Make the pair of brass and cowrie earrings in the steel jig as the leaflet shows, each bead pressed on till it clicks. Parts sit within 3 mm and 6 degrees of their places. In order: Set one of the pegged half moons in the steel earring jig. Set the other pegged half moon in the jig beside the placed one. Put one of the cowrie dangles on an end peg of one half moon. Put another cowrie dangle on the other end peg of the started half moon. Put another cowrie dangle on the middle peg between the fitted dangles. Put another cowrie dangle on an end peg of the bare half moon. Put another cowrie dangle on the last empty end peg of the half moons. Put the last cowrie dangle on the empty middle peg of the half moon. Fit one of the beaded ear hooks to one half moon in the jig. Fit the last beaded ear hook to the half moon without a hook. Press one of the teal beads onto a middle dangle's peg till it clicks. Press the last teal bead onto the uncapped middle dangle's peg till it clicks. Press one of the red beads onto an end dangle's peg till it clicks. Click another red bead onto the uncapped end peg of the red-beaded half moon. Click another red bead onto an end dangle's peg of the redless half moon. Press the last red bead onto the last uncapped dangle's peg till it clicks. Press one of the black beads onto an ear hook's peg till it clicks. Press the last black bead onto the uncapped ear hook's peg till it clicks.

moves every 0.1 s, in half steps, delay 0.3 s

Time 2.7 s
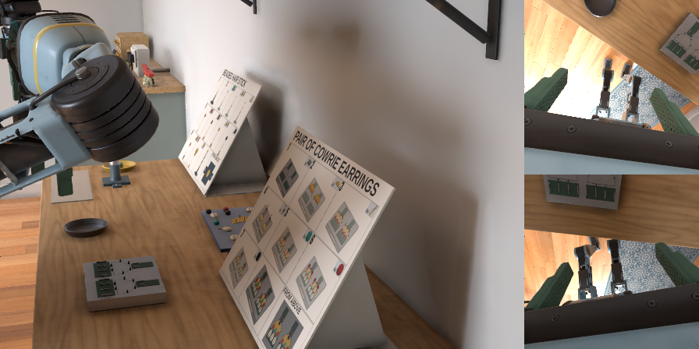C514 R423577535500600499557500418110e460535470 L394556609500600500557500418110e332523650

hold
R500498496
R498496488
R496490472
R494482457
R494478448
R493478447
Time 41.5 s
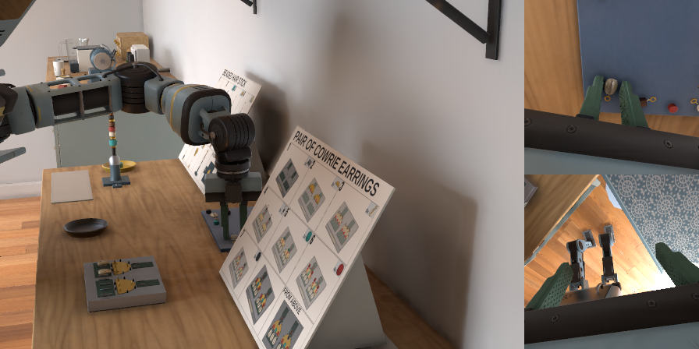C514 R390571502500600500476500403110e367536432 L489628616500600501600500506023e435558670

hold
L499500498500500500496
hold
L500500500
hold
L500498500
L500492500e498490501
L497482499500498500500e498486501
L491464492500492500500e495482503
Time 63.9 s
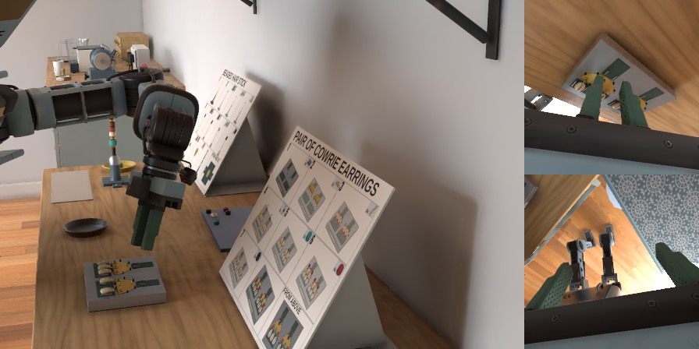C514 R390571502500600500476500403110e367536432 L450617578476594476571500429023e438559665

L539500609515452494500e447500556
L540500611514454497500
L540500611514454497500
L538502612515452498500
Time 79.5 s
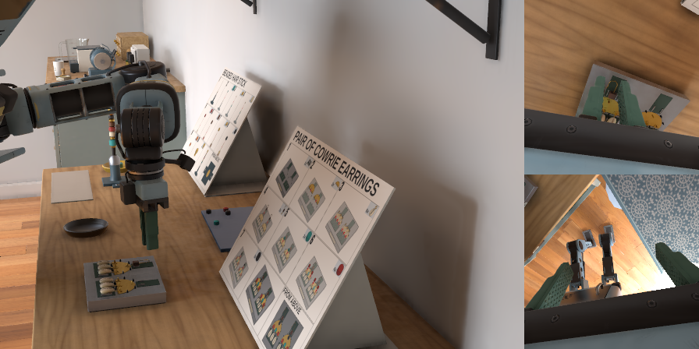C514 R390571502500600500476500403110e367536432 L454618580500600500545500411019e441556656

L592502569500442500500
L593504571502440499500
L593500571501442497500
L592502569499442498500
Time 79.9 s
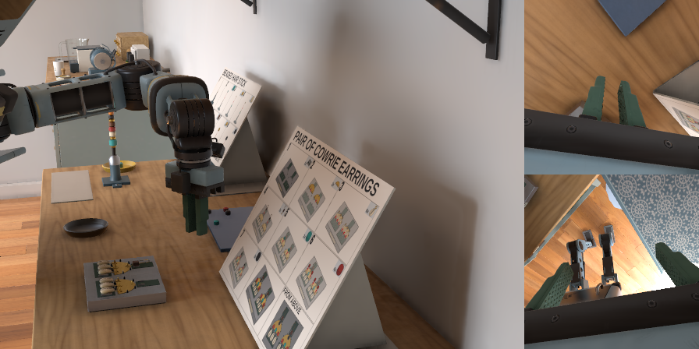C514 R390571502500600500476500403110e367535432 L475617595500600500579500438019e438556664

L592508569500442500500
L591514568502442499500
L580522560502450499500
L567526549502460499500
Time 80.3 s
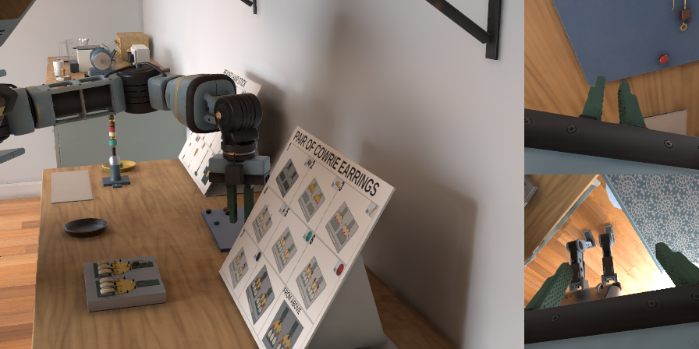C514 R390571502500600500476500403110e367536432 L495618611500600500598500480019e438558664

L548520532501472497500
L528514516501484497500
L512508505
L503504501500498500500
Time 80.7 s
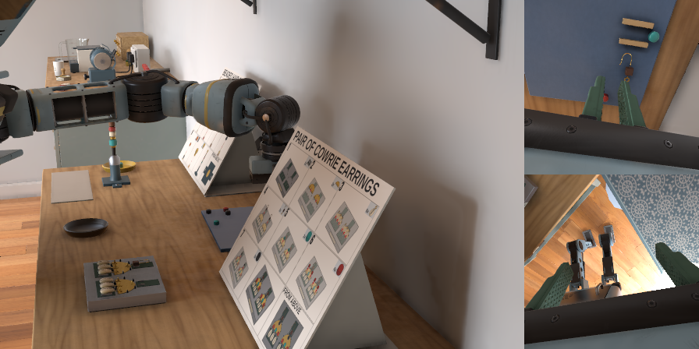C514 R390571502500600500476500403110e367536432 L513622625499600500598501518019e442562656

hold
hold
hold
hold
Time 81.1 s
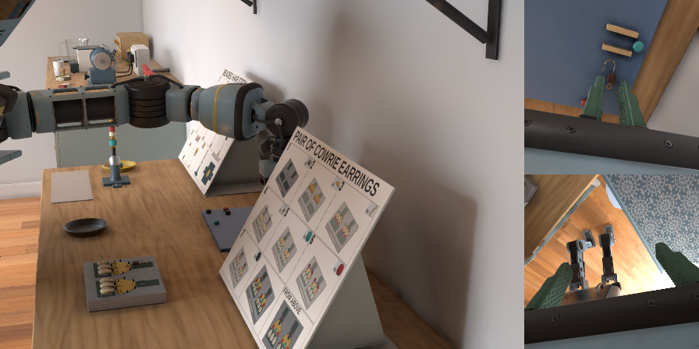C514 R390571502500600500476500403110e367536432 L516624627500600500597500526019e443563653

L501506497
L501512497
L501516497
L500514500
L500510500
hold
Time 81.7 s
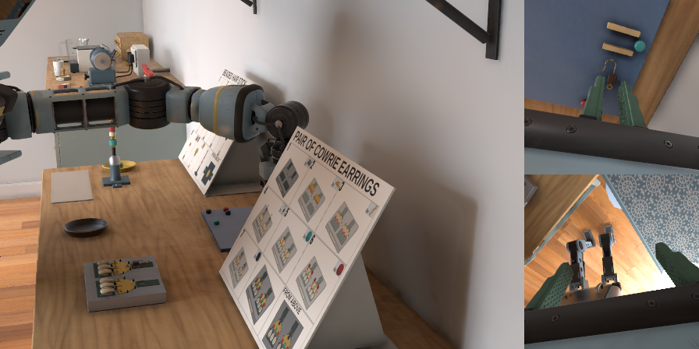C514 R390571502500600500476500403110e367536432 L517625627500600500597500526019e443564652

hold
L500500500500500500489
hold
hold
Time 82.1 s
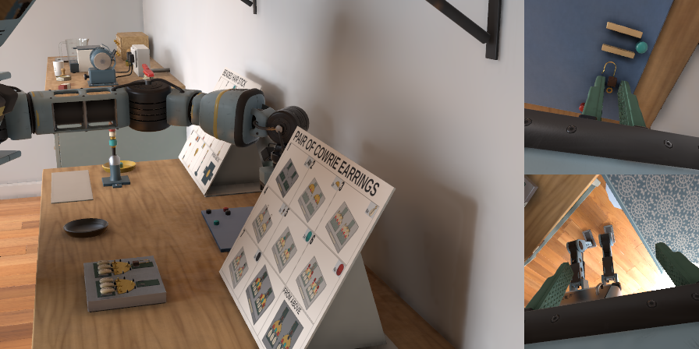C514 R390571502500600500476500403110e367536432 L517627627500600500597500526019e443565652

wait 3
L500492500
L497482499500502500500
L487466494500506500500e495476515
L476456486500514500500e487468526
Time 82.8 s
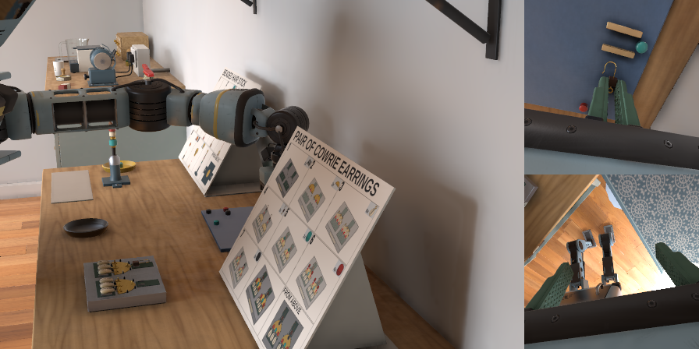C514 R390571502500600500476500403110e367536432 L517627627500600500597500526010e443565652

L455458473500528500500
L436470456500540500500
L424484442500548500500
L417494430500552500500
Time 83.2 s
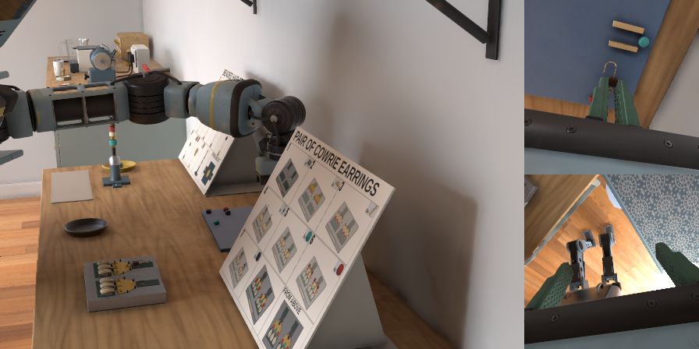C514 R390571502499600500476500403110e367536432 L514621625500600500598500521010e442561655

L416500421500554500500
L420500416501554502500
L425500412499552503500e510490478
L425500409499552503500
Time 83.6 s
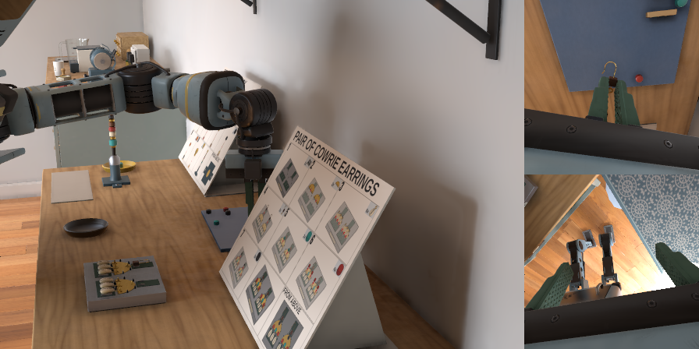C514 R390571502499600500476500403110e367536432 L498616613501600500599499486010e438557663

L429500407500550500500
L432500408500548500500
L434502409499548503500
L435502406499548503500e520496438
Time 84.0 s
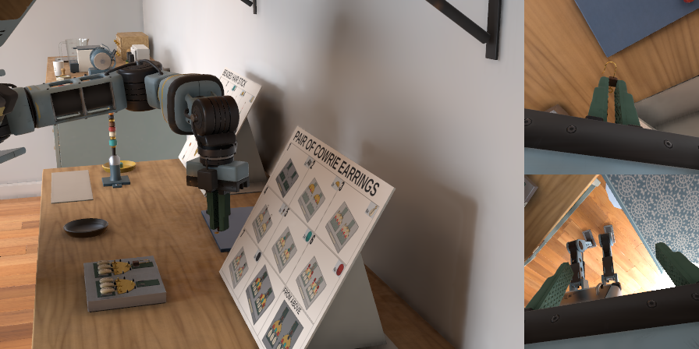C514 R390571502499600500476500403110e367536432 L481616594500600500585500448010e440556660

L437506405500548500500e519492427
L437510409500548500500
L443516420498542501500
L454522434498534501500
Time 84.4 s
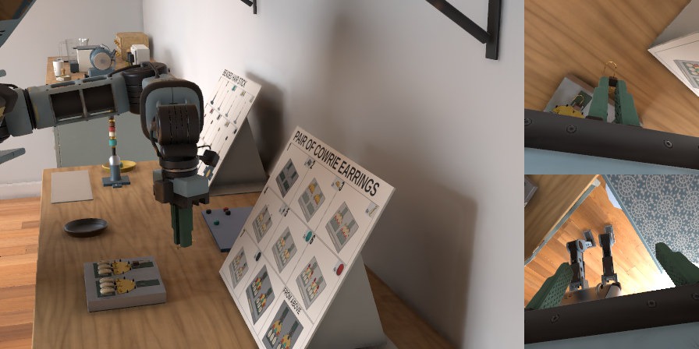C514 R390571502499600500476500403110e367536432 L466617573500600500560500420010e444555648

L469516453500524500500
L481510474500514500500
L491506489
hold
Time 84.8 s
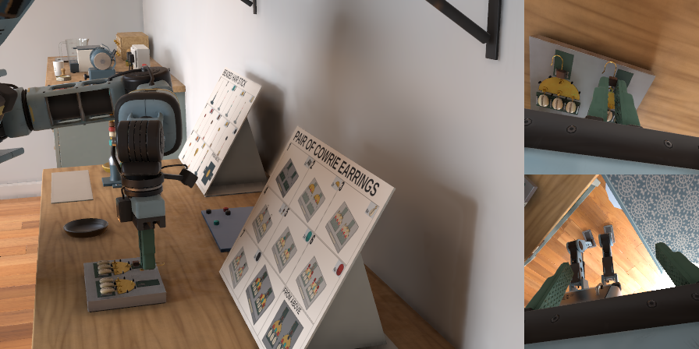C514 R390571502499600500476500403110e367535432 L453620555500600500531500405010e447556633

hold
hold
L500504500
L500510500
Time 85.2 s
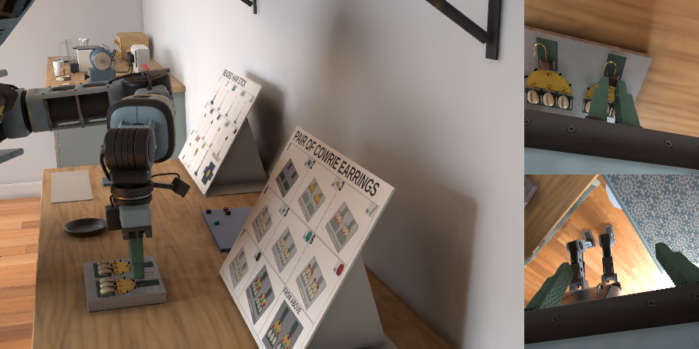C514 R390571502500600500476500403110e367535432 L450622552500600500525500403010e447557629

L500512500
L500508500
L500506500
L500504500501500502504
hold
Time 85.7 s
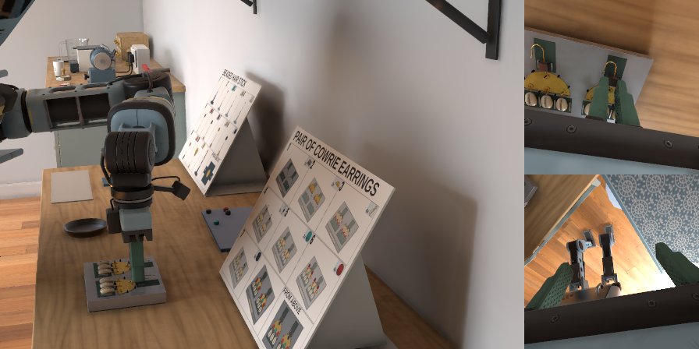C514 R390571502500600500476500403110e367535432 L450623552500600500526500403010e447558629

hold
hold
hold
hold
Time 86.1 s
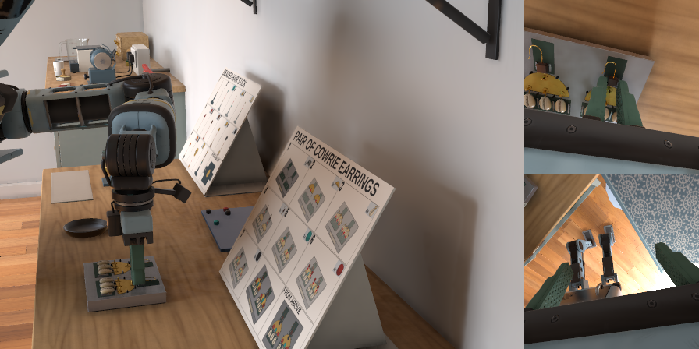C514 R390571502500600500476500403110e367535432 L450624552499600501526501403014e448559629

L500494500
L499486503
L502478512
L509474527499500498506
L518476552e493480552
L526484577500502500500
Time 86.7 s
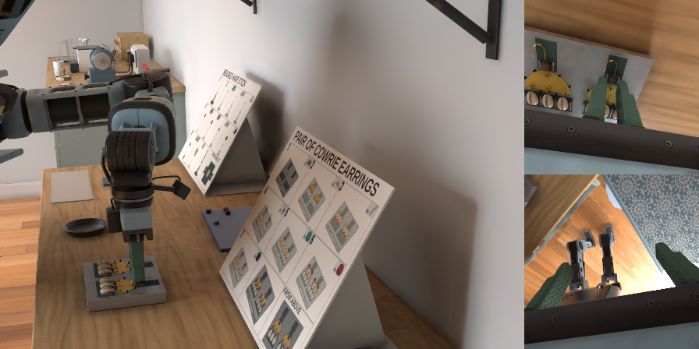C514 R390571502500600500476500403110e367535432 L450622552499600501526501403014e447558629

L532492597
L537496610
L537500614
L536502615e460504596
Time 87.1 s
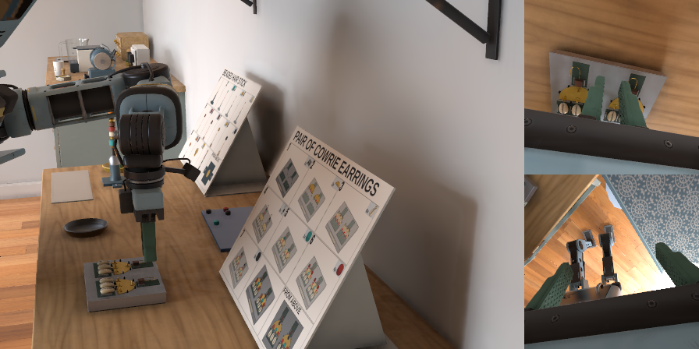C514 R390571502500600500476500403110e367536432 L455618566500600500525500403020e446555640

L536502613500502500500e457502586
L539500613e455506579
L537500614e454510570
L537500614e453508563
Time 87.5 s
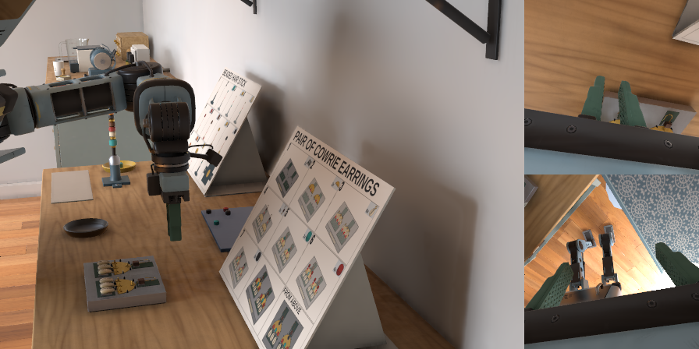C514 R390571502500600500476500403110e367536432 L463617591500600500524500403020e439556662

L537508614502502499500e454512556
L537516610e459512546
L532524597
L527526579
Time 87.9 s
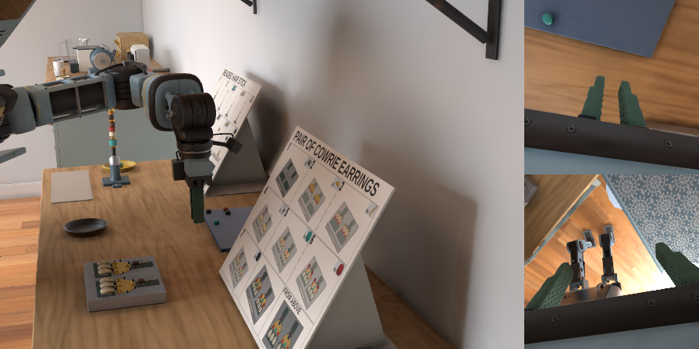C514 R390571502500600500476500403110e367536432 L472618616500600500524500403020e428558679

L518522556
L512514533
L505508513
hold
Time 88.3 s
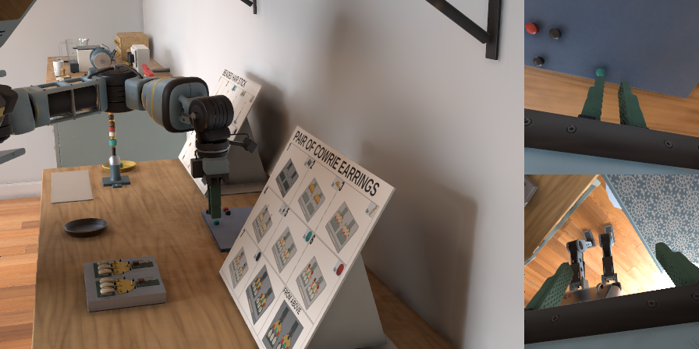C514 R390571502500600500476500403110e367536432 L479623637500600500523500403020e420561687

L500500500
hold
L500500500
L501506502
L501512502
L501516502
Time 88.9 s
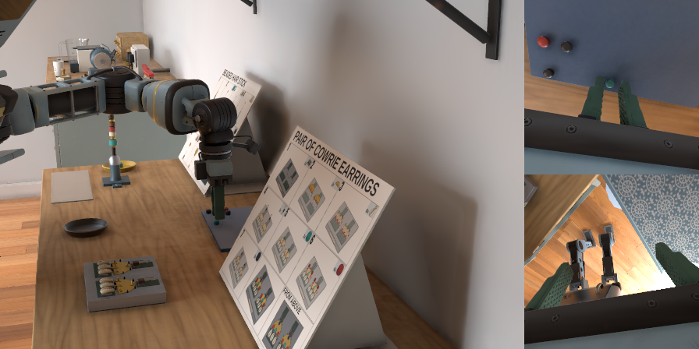C514 R390571502500600500476500403110e367536432 L480624640500600500523500403020e419562688

L500514500
L500510500
hold
hold
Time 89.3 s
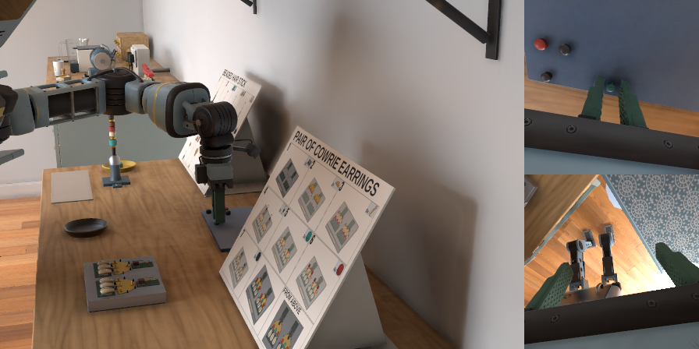C514 R390571502500600500476500403110e367536432 L480627640500600500523500403020e419563688

L500500500500500500480
hold
hold
hold
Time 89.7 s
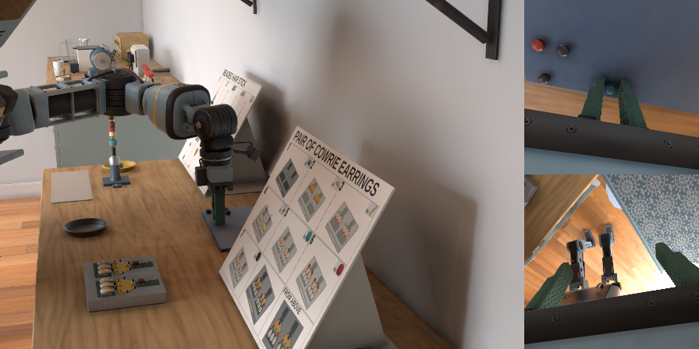C514 R390571502500600500476500403110e367536432 L480628640500600500523500403018e419563688

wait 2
L500492500
L499482498
L493466488
L485454474
L471456452
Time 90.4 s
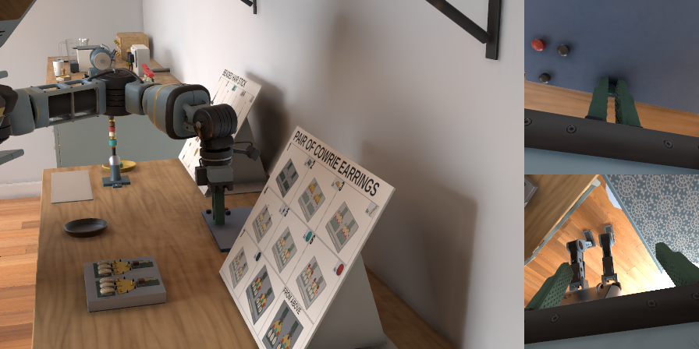C514 R390571502500600500476500403110e367536432 L480627640500600500523500403011e419563688

L458468430e515480487
L447484411501498502500
L440494398
L438500395
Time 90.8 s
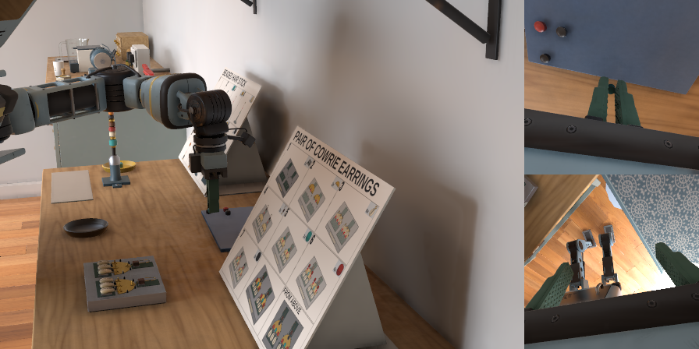C514 R390571502500600500476500403110e367536432 L476619634500600500523500403011e420561688

L438500395498498501500e543488450
L438500395e545484442
L438500395e547488432
L438506395500498500500e548492422
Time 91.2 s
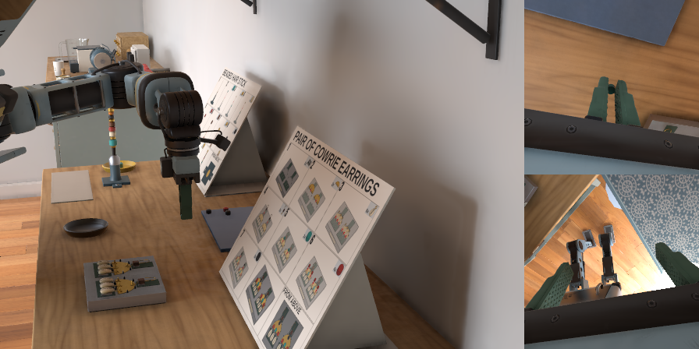C514 R390571502499600500476500403110e367536432 L463616612500600501524501403011e427558680

L439512397e546492414
L446516409
L457518428
L471516450
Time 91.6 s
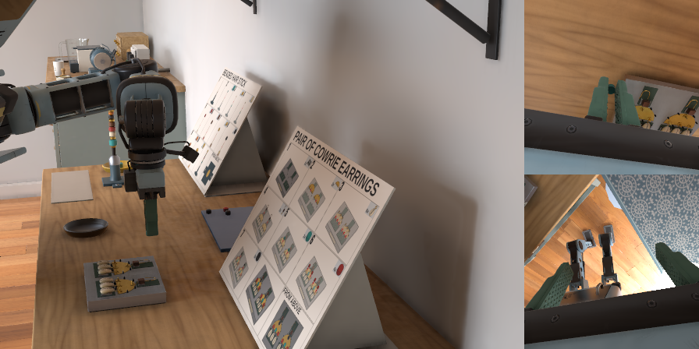C514 R390571502499600500476500403110e367536432 L449617589500600501525501403011e437555665

L483510470497498499500
L492506486
L498502497500500500500
hold
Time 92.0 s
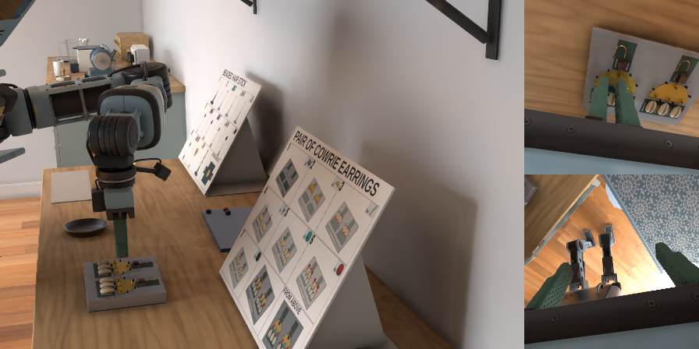C514 R390571502499600500476500403110e367536432 L440620573500600501526501403011e444556649

hold
L501504502
L501508502
L500508500
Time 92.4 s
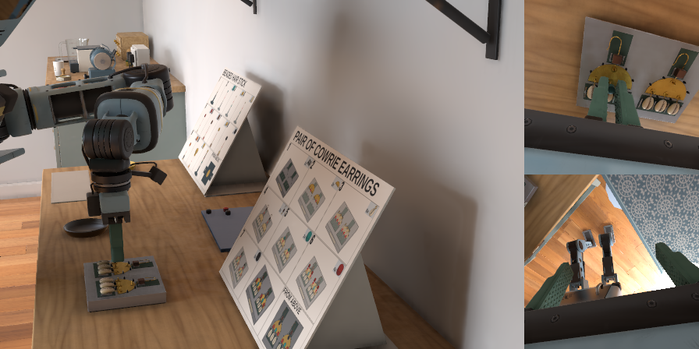C514 R390571502500600500476500403110e367536432 L439621571500600501526501403011e444556648

L500504500
L500504500
L500506500
L500510500
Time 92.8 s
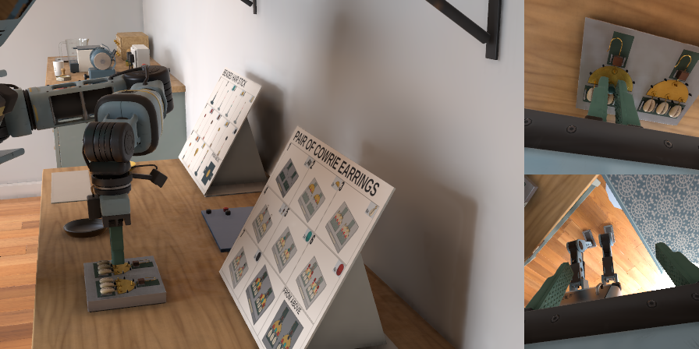C514 R390571502500600500476500403110e367536432 L439623571500600501526501403011e444557648

L500514500
L500516500
L500522500
L500526500
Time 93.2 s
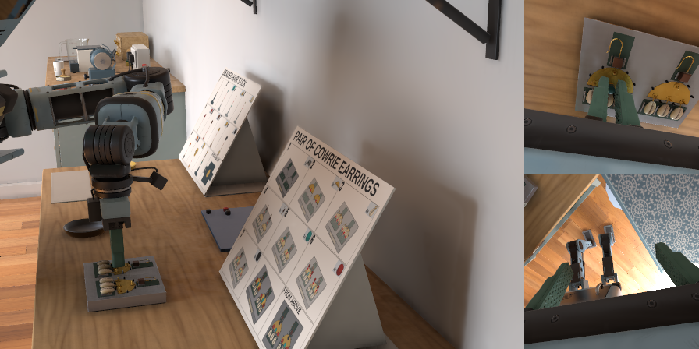C514 R390571502500600500476500403110e367536432 L439624571500600501526501403011e444558648

L500528500
hold
hold
L500516500
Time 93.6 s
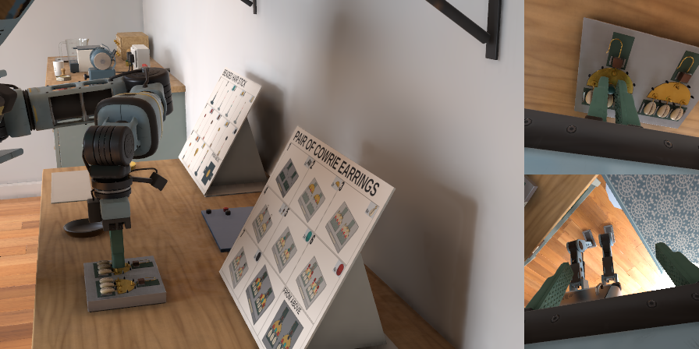C514 R390571502500600500476500403110e367536432 L439624571501600500526500403011e445558648

L500506500
L500500500
L500498500
hold
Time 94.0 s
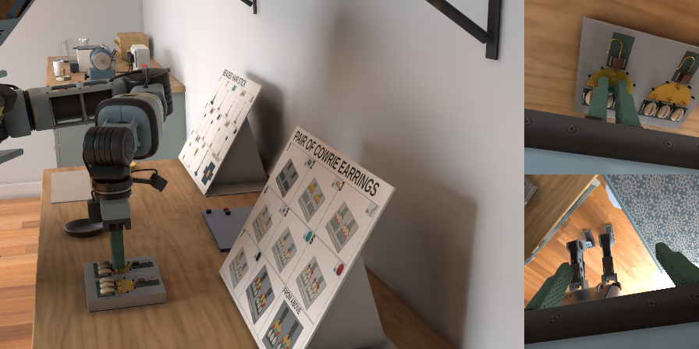C514 R390571502500600500476500403110e367536432 L439624571500600501526501403011e445558647

hold
hold
hold
L500498500
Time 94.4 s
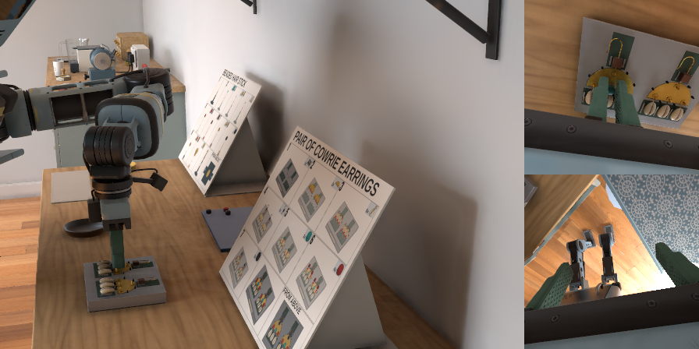C514 R390571502500600500475500403110e367536432 L439624571500600501526501403011e445558647

hold
hold
hold
hold
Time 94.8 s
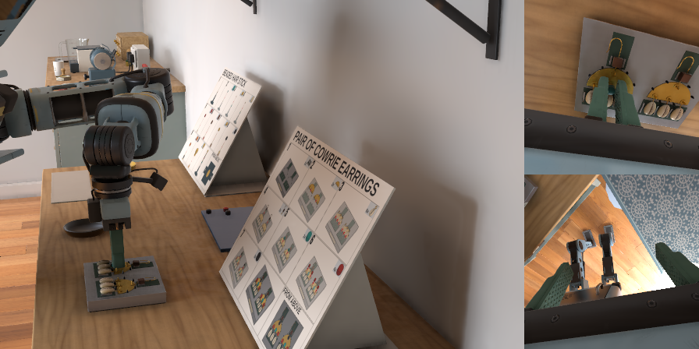C514 R390571502500600500476500403110e367536432 L439624571500600501526501403011e445558647

L500502500500500500510
L500502500500500500504
hold
hold
hold
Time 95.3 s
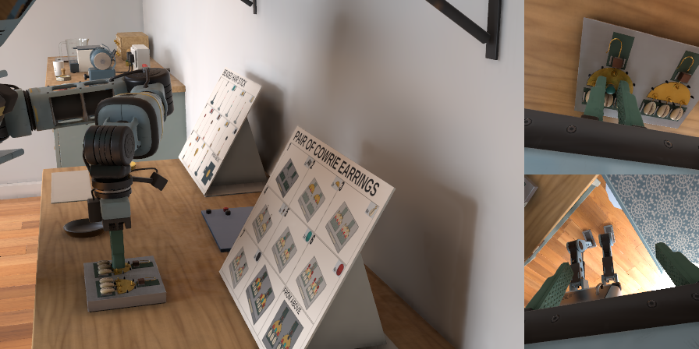C514 R390571502500600500476500403110e367536432 L439624571500600501526501403020e445558647

hold
L500494500
L501486502
L510478510
L521474520499500498505e491480524
L542476538501500497500
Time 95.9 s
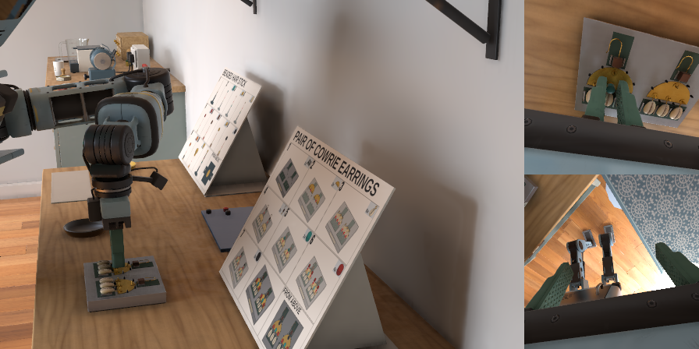C514 R390571502500600500476500403110e367536432 L439623571500600501526501403015e445558647

L563484554502500496500
L580492567502500495500
L587498577501502493500
L592500581502502492500e473502554
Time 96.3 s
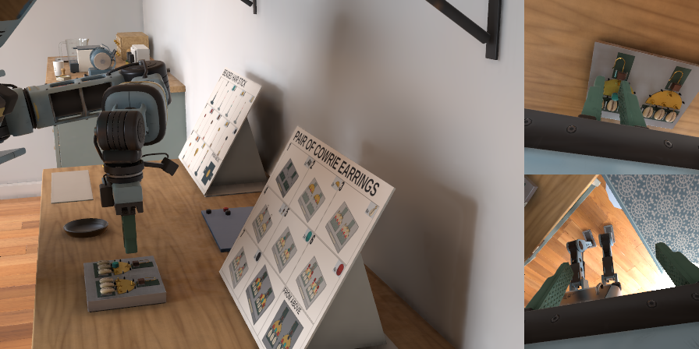C514 R390571502500600500476500403110e367536432 L446618577502600501526501403020e443555653

L592500581503502494500e476498543
L591500579503500494500
L591500579502500492500
L594500580502502492500
